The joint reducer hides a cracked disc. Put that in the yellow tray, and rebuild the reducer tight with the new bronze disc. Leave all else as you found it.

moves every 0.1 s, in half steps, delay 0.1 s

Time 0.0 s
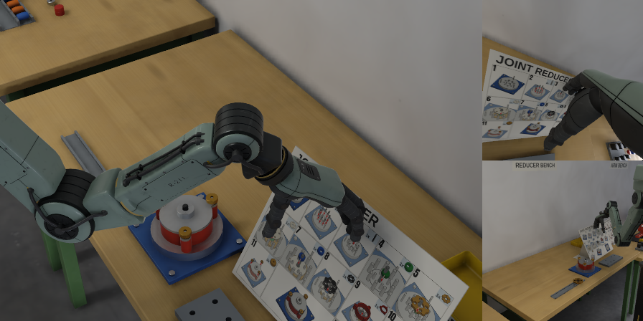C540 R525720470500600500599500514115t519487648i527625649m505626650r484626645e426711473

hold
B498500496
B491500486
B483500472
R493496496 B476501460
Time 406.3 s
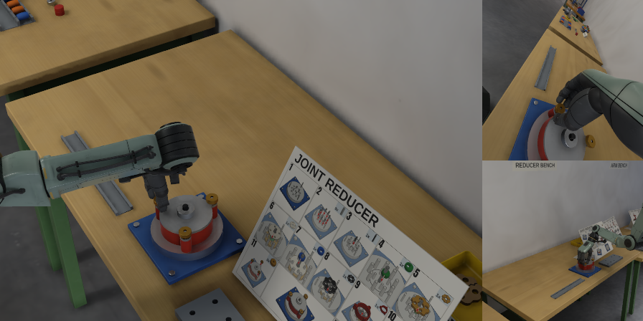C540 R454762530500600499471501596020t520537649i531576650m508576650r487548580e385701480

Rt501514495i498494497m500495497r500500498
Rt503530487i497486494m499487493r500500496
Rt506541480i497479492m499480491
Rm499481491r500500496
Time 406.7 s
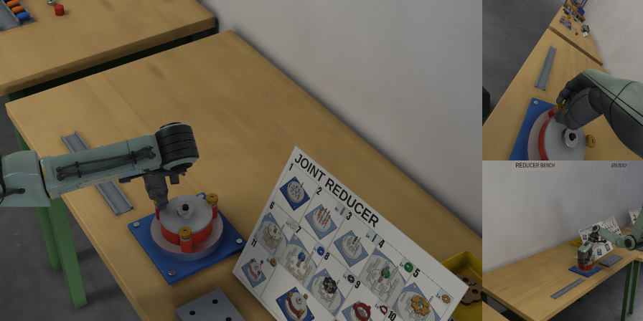C540 R454762530500600499471501596014t519541647i531575649m507574649r487548577e385701480

Rt506540481i497478492m499480491r500500497
Rr500500497
Rr500501497
Rt506540480m501482491r500501497
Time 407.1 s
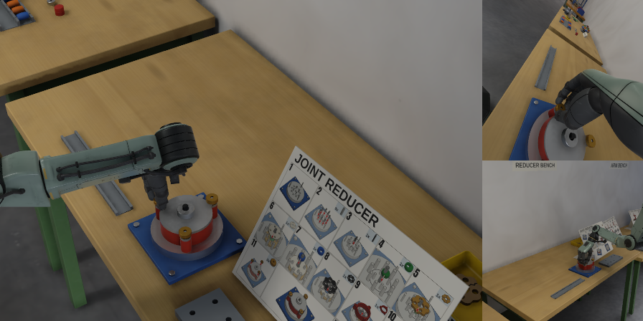C540 R454762530500600499471501596012t520541648i532573649m506572648r487548573e385701480

R500498502500514500500
R500498502500550500500r500501497
R500498500500576500500
R498498501500580498500
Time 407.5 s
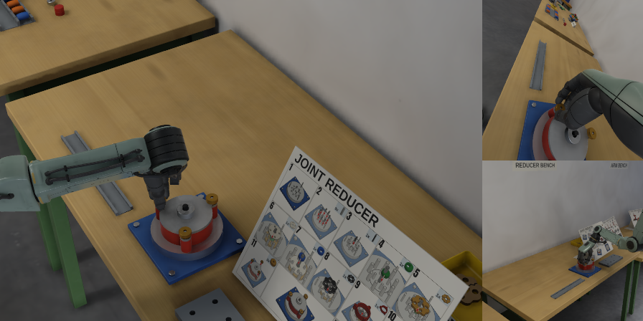C540 R454762530499600499496501600012t520541648i533573649m507572648r487550569e380703478

R500498502500574498500t505540480r500502499
R500500502500568498500
R501498502500564498500
R502498500499560498500
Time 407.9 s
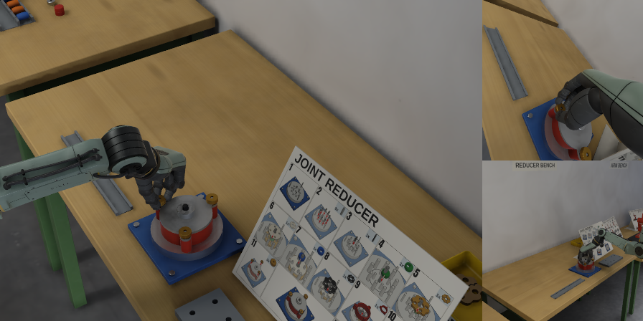C540 R454762530499600500549501587012t517541647i533572649m508574649r487552567e364706474

R504498501499558498500t510539481i495482493
R504498501500554500500
R504498499500552500500
R506500499499552498500t513538482i495484493
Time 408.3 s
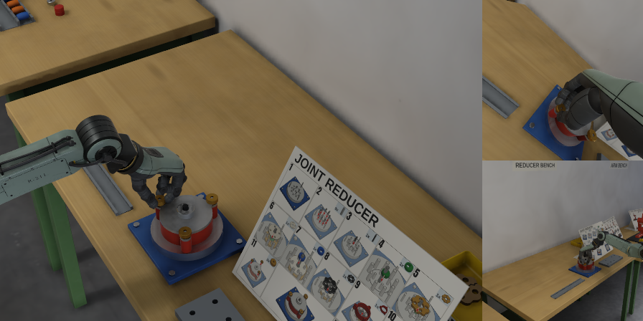C540 R453762531499600500580501560012t514542647i532571649m508575649r487552567e356707472

R507500498499554498500
R505498497498554500500t514537482
R505500495498554500500
R508500494498556500500t516537483
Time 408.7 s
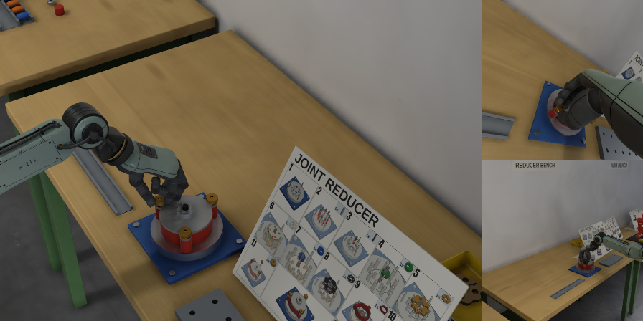C540 R453762531499600500597501524012t512541647i532570649m508575649r487552567e354707472

R506498493498558500500t518538482
R504500493498562500500t519539481
R502500500500566500500t518539481i496481492m499484492
R503498503498570501500
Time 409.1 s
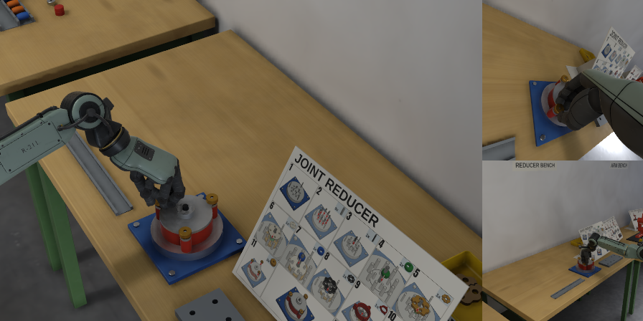C540 R454762530500600501598500480011t512542647i532573649m508570648r487552567e357707475

R504498501498576501500t522537482m499487493
R503498503500580502500
R506498508500564502500t512533485i497482493m500496498
R508498508498532501500
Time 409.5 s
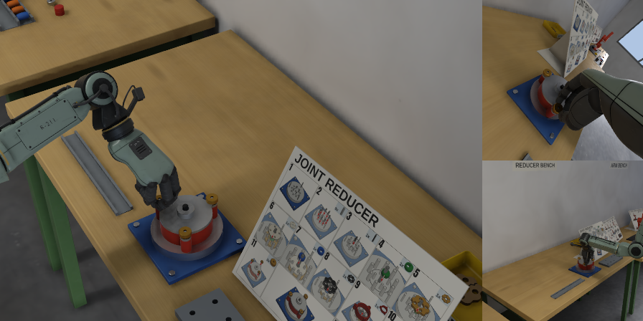C540 R453762530500600501572501431004t511544646i532574649m507562643r487552567e366705485

Rt513531487i496482493
Rt515529488i495480493m500492498
Rt514526489
R508504508t513522491i496482494m500493498r500499501
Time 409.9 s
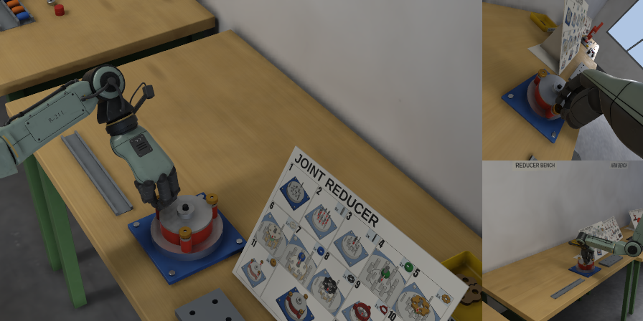C540 R453761530499600500566501425000t510551643i532573650m508564645r487552567e370704489

R510504511t511506498i497493497m500503501r500498505
Rt510486504i498505499m500514504r500499506
Rt509479505i499509500m501518505r500497509
R506508508t510476505i500510500r500498508
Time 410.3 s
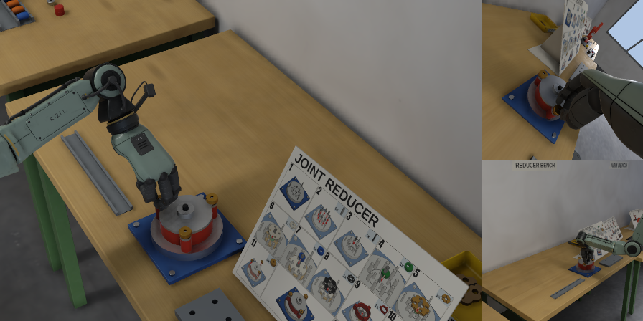C540 R454760531500600500566501425007t511548644i530575649m508573648r487550573e370704489

Rt512476505i500506501m500506501
Rt512478504i500501500
R500498500t503495501
R498482500t497505500
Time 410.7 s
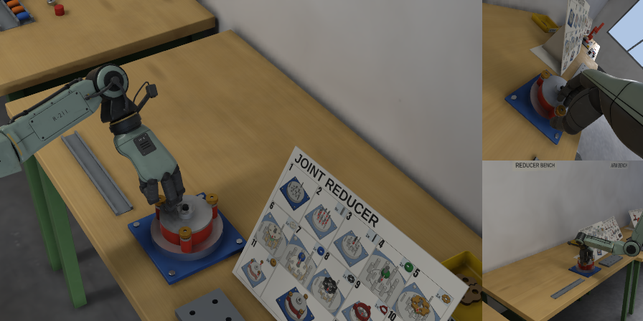C540 R455762532500600500567501425041t524523649i531583650m508582650r487548580e371704490

R497470497500496500500t496503499i500504500m500504500
R497462497500490500500t497497499i500507500m500507500
R497464497500474500500t499492500i500510500m500510500
R495472497500452500500t499491500i500509500m500510500
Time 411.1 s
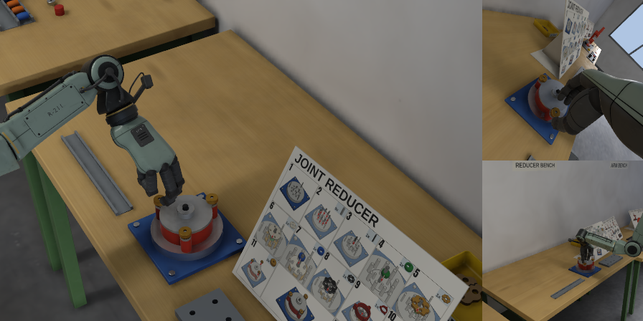C540 R454754531500600501571500430045t520524649i531588650m508588650r487548580e370704489

R486478497500438500500i500506500
R479474503500432500500m500503500
R465470516500432500500
R450466535500436500500
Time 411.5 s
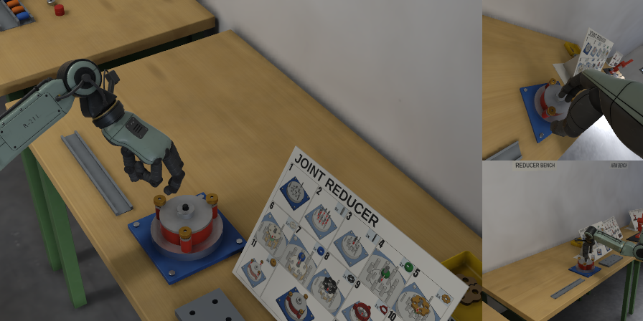C540 R451748532499600500596500471060t519517649i531595650m508596650r487548580e361706479

R444468544502442500500
R449472539502452500500
R460478529502464500500
R475486519502476500500
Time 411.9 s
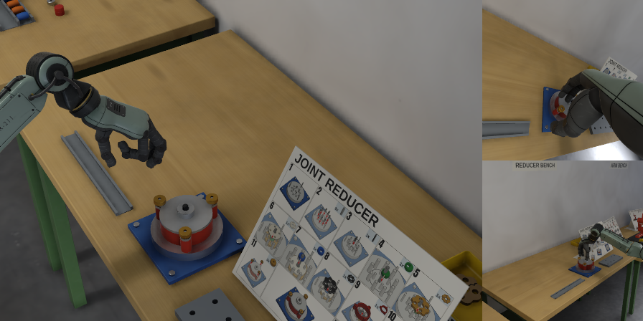C540 R439742540500600499599500512060t519517649i531595650m508596650r487548580e353707472

R487494509501488502500
R495498505500496502500
R500500502
hold
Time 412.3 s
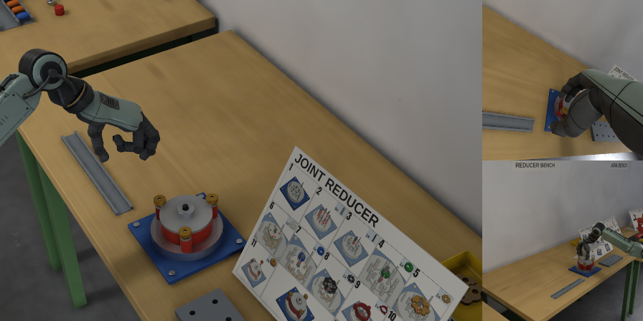C540 R437740542500600499598500520060t519517649i531595650m508596650r487548580e352707471

hold
hold
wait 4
R500502500
hold
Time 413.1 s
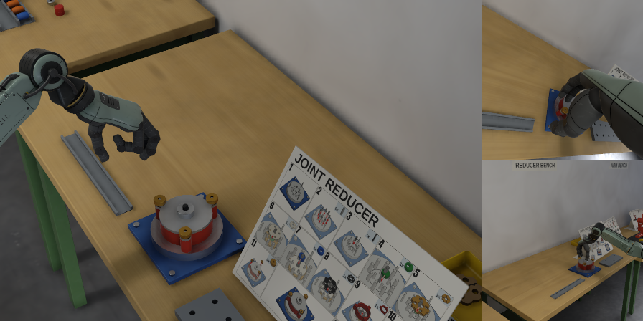C540 R437740542500600499598501520060t519517649i531595650m508596650r487548580e352707471

hold
hold
hold
hold
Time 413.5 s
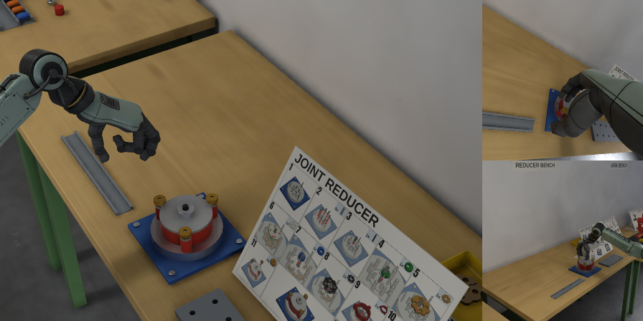C540 R437741542500600499598501520060t519517649i531595650m508596650r487548580e352707471

hold
hold
hold
hold
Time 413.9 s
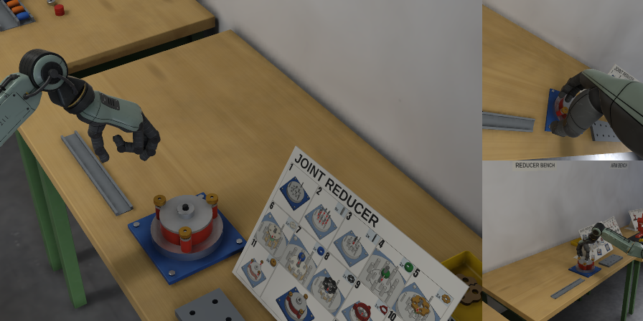C540 R437741542500600499598501520060t519517649i531595650m508596650r487548580e352707471

done
